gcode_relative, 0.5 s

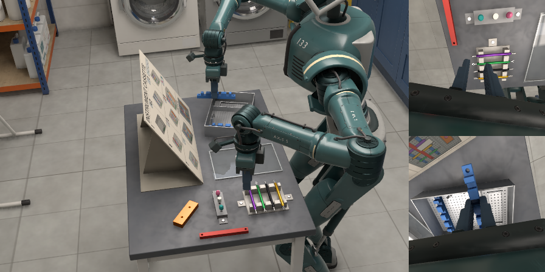R 395 -129 900, 1 7 -100, -7 -99 -7, 13. L 289 392 951, 0 0 -100, -13 -99 0, 26. Base. Camera 308 1523 1968, 6 -79 -60, -100 -4 -5

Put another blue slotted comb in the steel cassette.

T1 G91 G1 X-46.5 Y40.6 Z-5.5 A-3.7 B0.6 C-3.4 S0.0
